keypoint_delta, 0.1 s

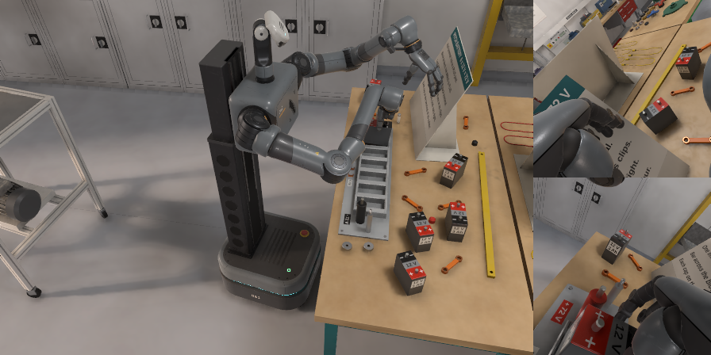R 379 1101 1454, -13 99 3, 38 2 93, 26, tips 16 17 124, 26 74 125, 6 45 63, -13 42 57. L 502 931 1439, -1 100 0, -75 -1 66, 96, tips 17 13 122, 29 -106 123, 6 -107 125, -18 -107 121. Base. Camera 1229, -5 68 73, 100 7 0

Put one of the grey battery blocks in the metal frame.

R499501500506500513495499485t506533490i497467488m500500500r500500500 L499499500500500500500500500 B500500500
